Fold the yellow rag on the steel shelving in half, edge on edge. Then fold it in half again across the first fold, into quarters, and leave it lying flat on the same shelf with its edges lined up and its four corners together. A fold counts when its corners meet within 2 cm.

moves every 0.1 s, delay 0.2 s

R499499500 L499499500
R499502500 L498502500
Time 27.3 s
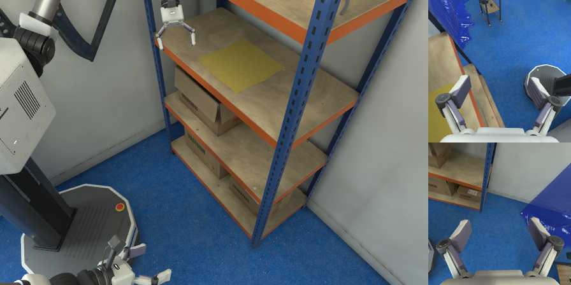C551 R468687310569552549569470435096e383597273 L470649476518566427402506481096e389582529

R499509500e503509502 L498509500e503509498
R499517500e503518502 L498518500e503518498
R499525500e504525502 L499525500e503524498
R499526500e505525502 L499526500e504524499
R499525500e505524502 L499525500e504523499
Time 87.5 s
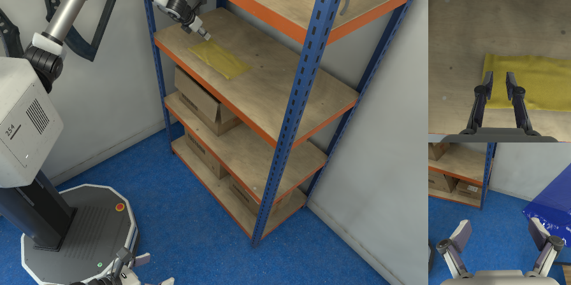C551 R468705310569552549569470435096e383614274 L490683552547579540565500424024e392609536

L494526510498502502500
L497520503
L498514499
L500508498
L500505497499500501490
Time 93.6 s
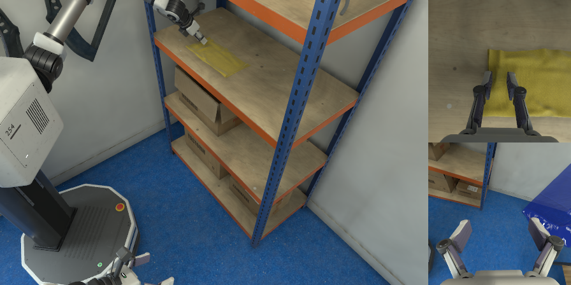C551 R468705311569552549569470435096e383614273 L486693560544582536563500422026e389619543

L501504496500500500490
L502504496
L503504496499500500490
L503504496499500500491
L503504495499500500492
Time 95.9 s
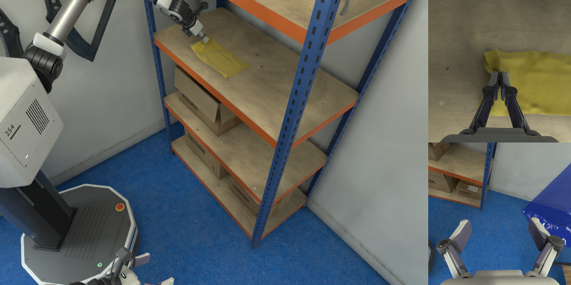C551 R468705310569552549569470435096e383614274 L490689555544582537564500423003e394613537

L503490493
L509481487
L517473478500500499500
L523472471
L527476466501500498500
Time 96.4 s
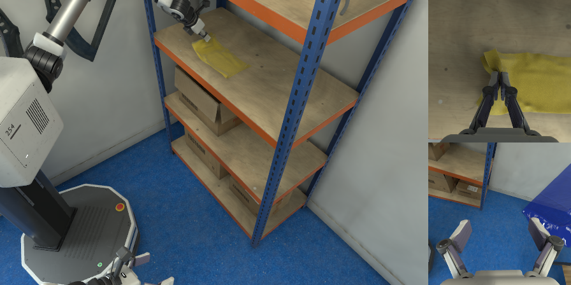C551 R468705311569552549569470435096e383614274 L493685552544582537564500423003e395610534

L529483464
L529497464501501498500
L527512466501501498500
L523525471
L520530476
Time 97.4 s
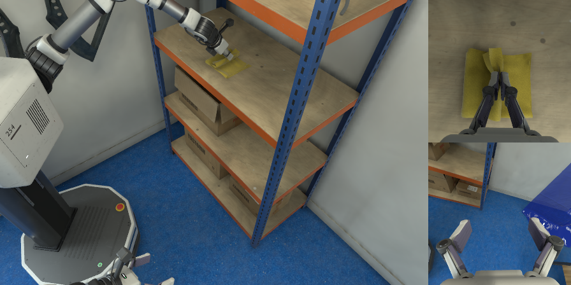C551 R468705310569552549569470434096e382614273 L517691524546579539564501423003e423607501

L497499501
hold
L499500500
L503500496
L507500491501501499523
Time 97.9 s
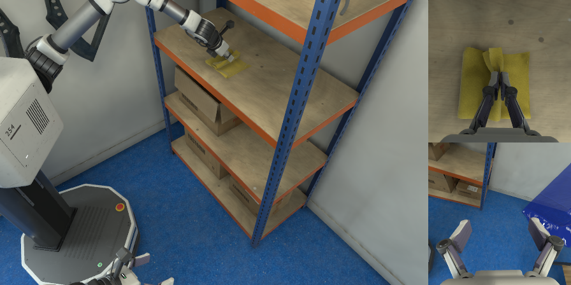C551 R468705310569552549569470435096e382614273 L517691523547579539564500423003e424607500

L506501491
L502502497
L499503500
L500504499
L505505492
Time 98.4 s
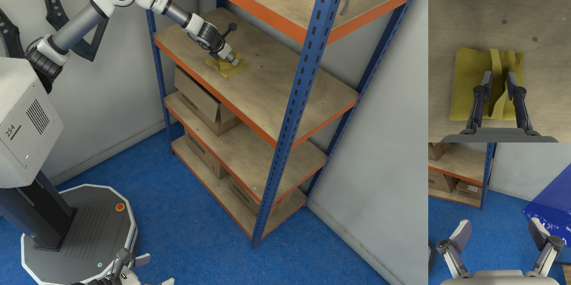C551 R468705310569552550569470435096e383614273 L520692521548578540563500423026e426608497

L512504484
L517502479
L517501478
L515501481
L511501485
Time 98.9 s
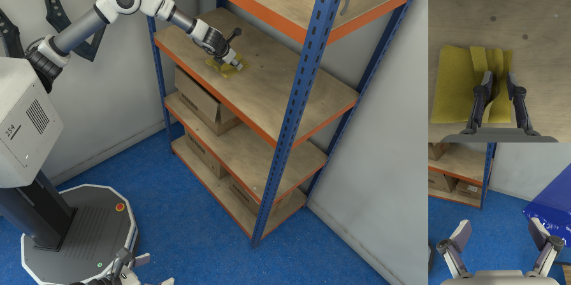C551 R468705310569552549569470434096e382614273 L525694515548578540564500423026e430612491

L506494490
L502482495499500500511
L491473504500496499500
L476471513501490498516
L464475520502486498500
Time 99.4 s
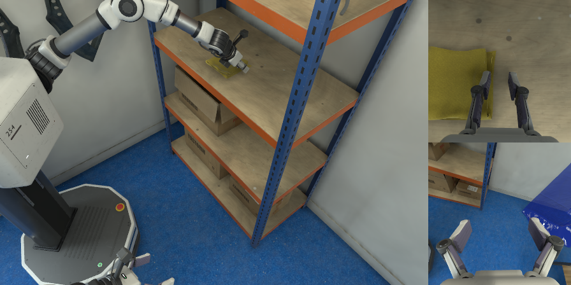C551 R468705310569552549569470435096e382614273 L530691509547579539564500423037e433614485

L458481523502484498500
L460489522502485499500
L466494518502488499500
L479497512501492500500
L490499506501496500500
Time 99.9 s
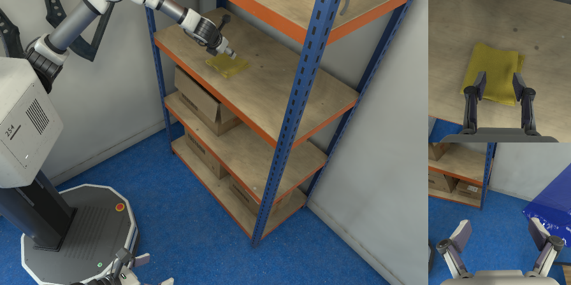C551 R468705310569552550569470435096e382614273 L513681518540576552579500439048e423601490

hold
hold
L498499500
L502500503500501500484
L516503512499502499500
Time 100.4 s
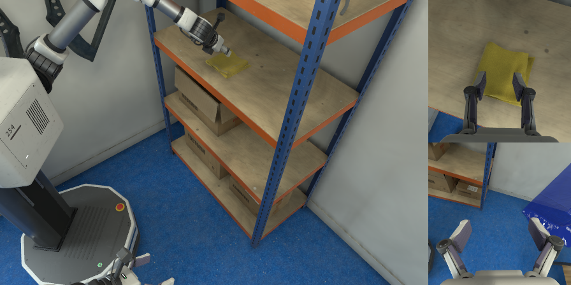C551 R468705310569552550569470435096e383614273 L509681520537575554582500443048e420600492

L529507520498504498469
L536510524497505497500
L534512523497505497500
L525514518498505497500
L516516511499504497500
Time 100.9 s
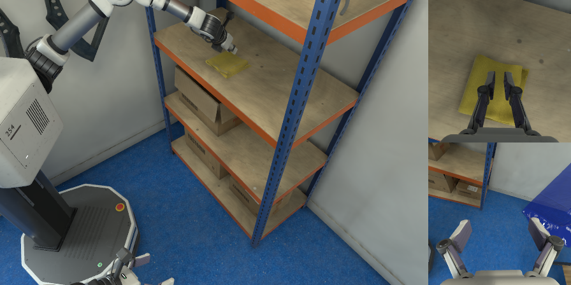C551 R468705310569552549569470435096e383614273 L521684527542576550579496439016e425607495

L507519505
L501521502
L499518500
L499513499500500500513
L501506497
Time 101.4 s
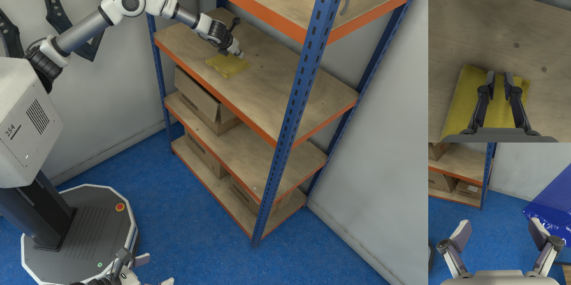C551 R468705310569552549569470434096e382614273 L527693532545576547577494436016e431617497

L504502496501500501527
L505502495502500502500
L506502495502500502513
L506502495502500502500
L506502496502500502510
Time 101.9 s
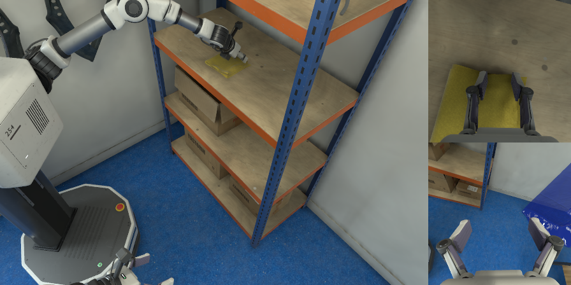C551 R468705310569552549569470434096e382614273 L529696530544575549577496436047e434620495

L505502497
L504502497501500501507
L503502498
L502500498
L501497499
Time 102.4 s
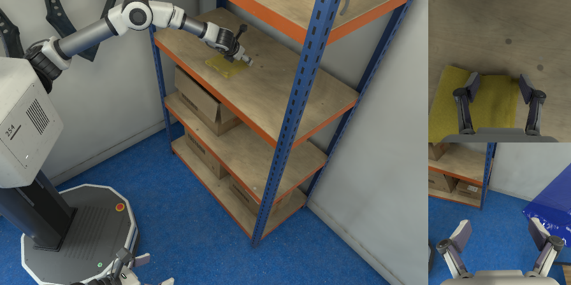C551 R468705310569552549569470435096e382614273 L532697528542575551577500436070e437625491

L500492500500500500495
L498480501
L493468499500501500500
L482462491499504499500
L474465484500506500500
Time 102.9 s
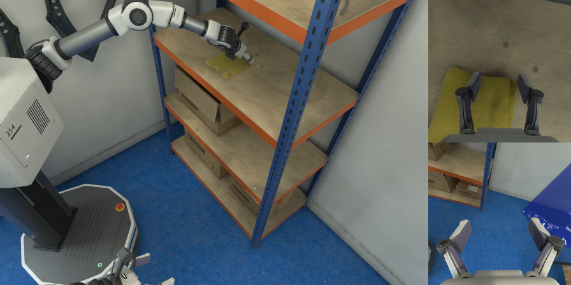C551 R468705310569552549569470435096e382614273 L533692528542575551577501436065e437624490

L472472481500506500500
L477483484500505500500
L486492491
hold
hold
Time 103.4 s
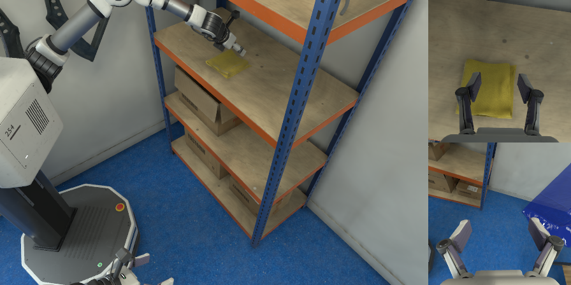C551 R468705310569552550569470434096e382614273 L522678520547575547571500429065e426606492

hold
hold
hold
hold
L498500501
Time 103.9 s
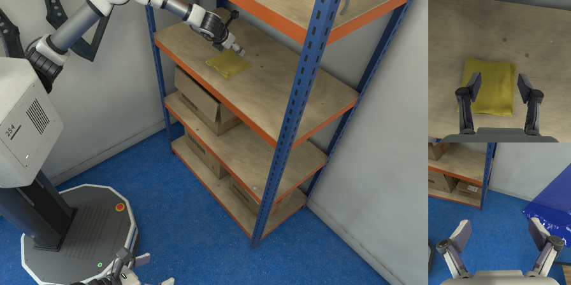C551 R468705310569552550569470435096e383614273 L522678520546575547571500429065e425605492

hold
hold
hold
L507508509501501501515
L514518517502502502527
L518527522502503503500
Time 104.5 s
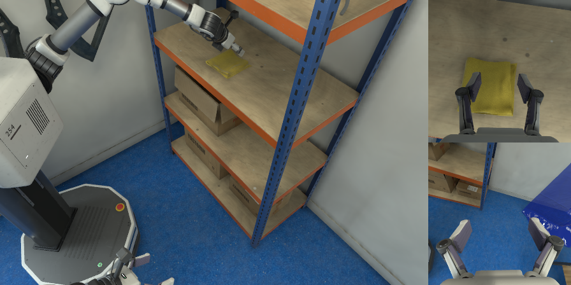C551 R468705310569552549569470435096e382614273 L522679520546575547571500429065e424605492

L517526520502503502500
L512522515502503501500
L507519510
L503517505501501500500
L500515502
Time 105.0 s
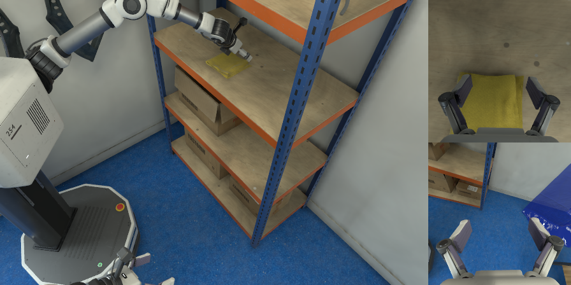C551 R468705310569552549569470435096e382614273 L530691529545576547567505426092e432617494

L499512500
L499509500
L499506500
L498504500500500500495
L498501498
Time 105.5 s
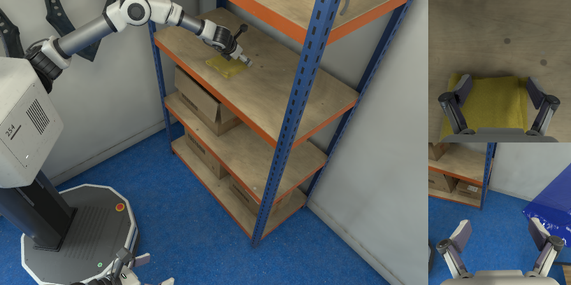C551 R468705310569552549569470435096e382614273 L531697530545576547567506426092e435623494

L498500497500500500492
L500500497501500501500
L500500498501500501495
L500500498
L499500498501500501494
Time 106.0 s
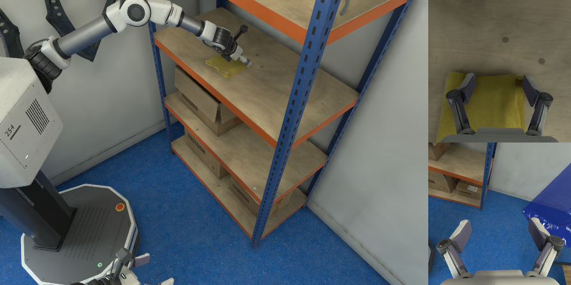C551 R468705310569552550569470435096e383614273 L531697529546575547567506426079e435623494

L499500497
L499500498
hold
hold
hold
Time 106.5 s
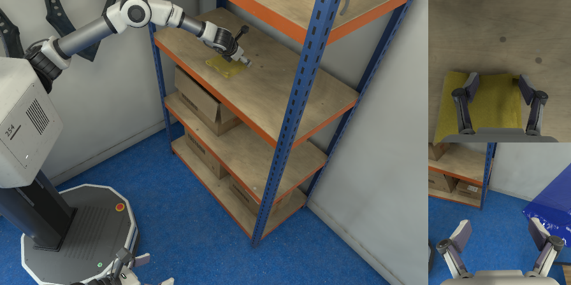C551 R468705310569552550569470435096e383614273 L532697528545575548567507426072e436623492

L498501500499500499500
L498501500498500498495
L498501499
L499500498499500500491
L500500498
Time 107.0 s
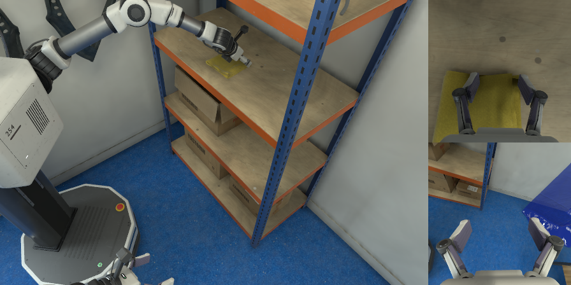C551 R468705310569552550569470435096e382614273 L532697528547575547567504426068e435623493

L500501498500500501496
L500500497
hold
L499500498
hold
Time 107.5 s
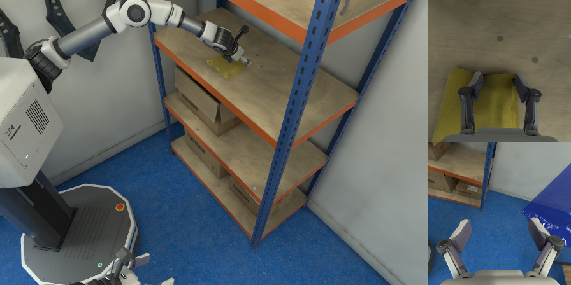C551 R468705310569552550569470435096e383614273 L532696526546576546567505426059e436623492

hold
hold
L498501502500500500504
L498502503500500500509
L497502503
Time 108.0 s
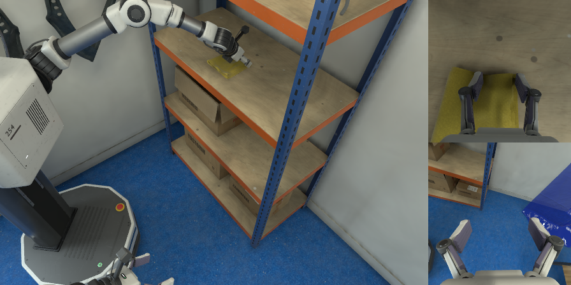C551 R468705310569552550569470435096e382614273 L532696526546576546567505426059e436623492

L497501503500500500504
L497501504
L498501504500500500503
L497502503
L497501502
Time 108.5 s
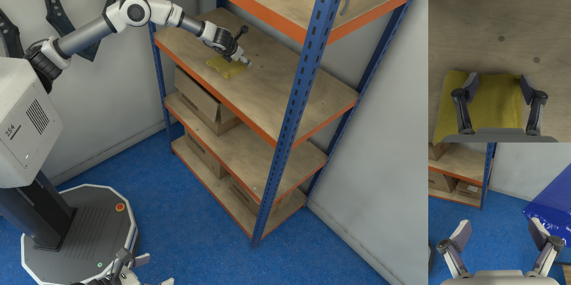C551 R468705310569552550569470434096e382614273 L532697527546576546567504426075e435623493

L497497502499500499500
L498493501499500499490
L499486497498503499490
L500481492498505498467
L500481490498504498500
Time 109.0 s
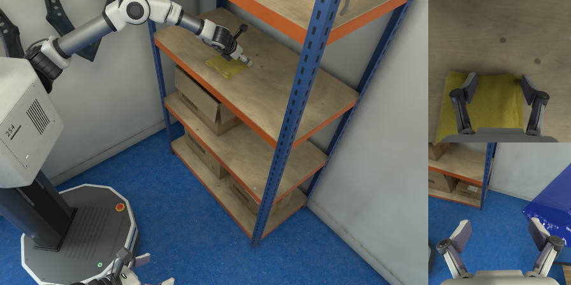C551 R468705310569552550569470435096e382614273 L532696528547576545567503425076e434621494

L499486490
L499492493
hold
hold
hold
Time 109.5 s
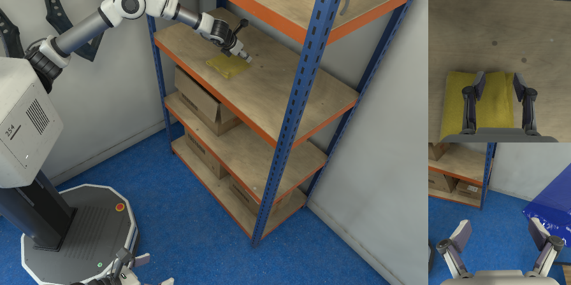C551 R468705310569552549569470434096e382614273 L532689524551576541563500423043e432617493

hold
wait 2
L500506499502501501493
L501511498503501502491
L500514499503501502500
L499511500
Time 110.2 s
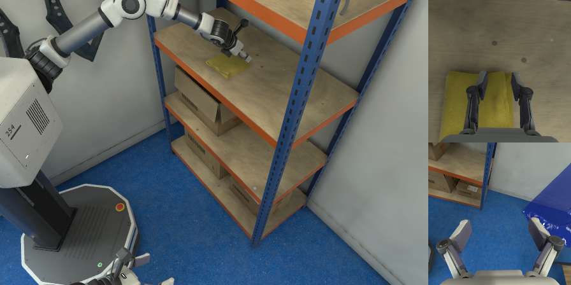C551 R468705310569552549569470435096e382614273 L532690524551576542563501422038e432617493

L498509501
L497507501500500500494
L497504501
L496501502500500500492
L496500503
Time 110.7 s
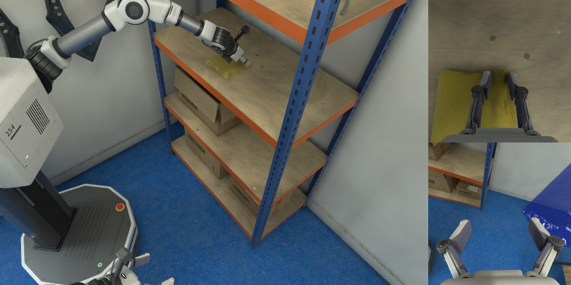C551 R468705310569552549569470435096e382614273 L533695523549575543562504422028e435620492

L496500504500500500493
L496500504
L495500504500500500494
L495500504
L496500504
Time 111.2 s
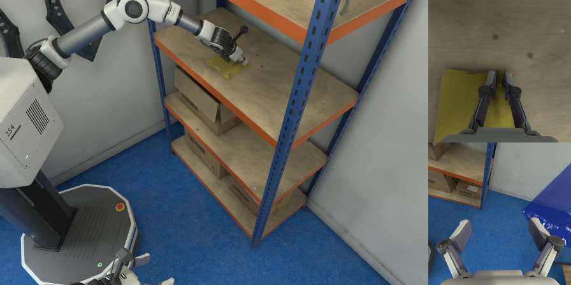C551 R468705310569552550569470435096e382614273 L532696525550575543562504422014e434620493

L496499504500500500495
L496499504
L496499503
L497498503
L497497502
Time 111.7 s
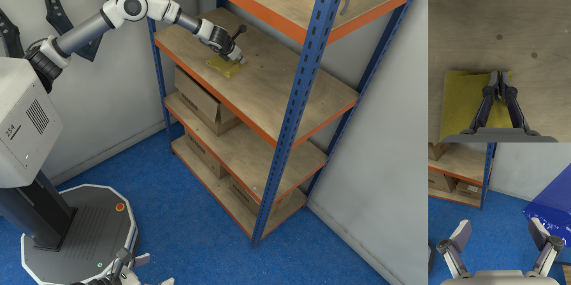C551 R468705310569552550569470435096e382614273 L530696526549575543562504422003e433619495

L497495502
L497488502499500499500
L497482501498500498500
L497485501
hold
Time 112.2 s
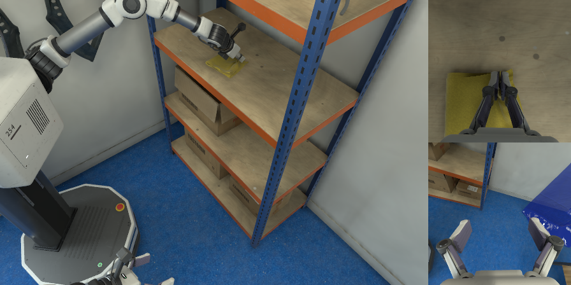C551 R468705310569552550569470435096e382614273 L530694527550575543562504422003e431617496

hold
L499500500
hold
hold
L499505499501499501500
